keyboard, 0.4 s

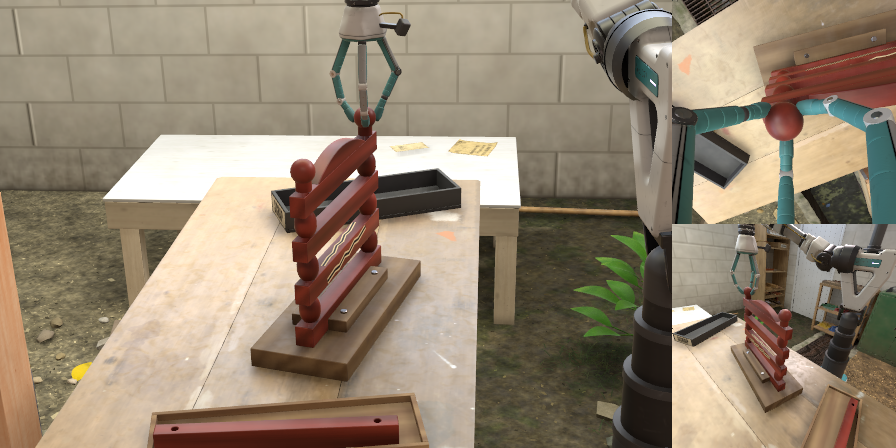R 32 561 1827, 0 100 0, -90 0 -43, 30, tips 0 -21 198, 19 9 198, -18 14 198. Base. Camera 1612, -1 39 92, 100 4 0

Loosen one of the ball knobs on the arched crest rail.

> d1 w2 q48 x15 thumb 0 -8 5 index 9 6 8 middle -8 4 7
